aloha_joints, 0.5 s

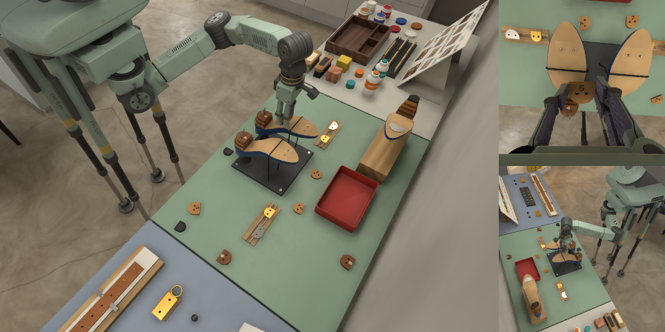R joints -70 109 73 87 72 106 -27, 705 207 1019, 1 1 -100, 7 -100 -1, 45. Torso joints 606. Base. Camera 1014 -433 1732, -34 47 -82, 82 58 0
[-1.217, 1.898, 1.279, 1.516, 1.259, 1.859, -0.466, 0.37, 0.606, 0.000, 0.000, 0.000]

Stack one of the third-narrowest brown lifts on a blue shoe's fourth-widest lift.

[-1.519, 1.853, 1.215, 1.812, 1.201, 1.832, -0.393, 0.30, 0.607, 0.000, 0.000, 0.000]
